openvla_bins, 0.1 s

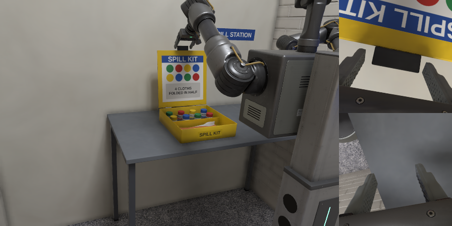R 573 -85 1373, -4 94 33, -35 -33 88, 60. L 82 -392 1477, -28 44 85, -94 7 -35, 89. Base. Camera 1340, 4 -94 -33

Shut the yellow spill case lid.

128 128 128 128 128 128 138 128 128 129 128 128 128 199 128 128 128
